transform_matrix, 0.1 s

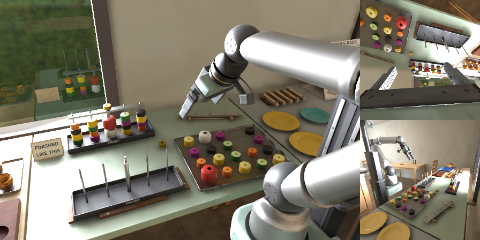R 173 -231 349, 17 -47 -87, 94 34 0, 110. Base. Camera 467 358 718, -31 -79 -53, -93 36 1
matrix: -0.298 0.939 0.170 0.173 0.814 0.343 -0.469 -0.231 -0.499 -0.002 -0.867 0.349; gripper: 0.110
base: 0.000 0.000 0.000

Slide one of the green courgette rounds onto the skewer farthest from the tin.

matrix: -0.298 0.939 0.169 0.168 0.823 0.343 -0.452 -0.234 -0.483 0.004 -0.876 0.341; gripper: 0.070
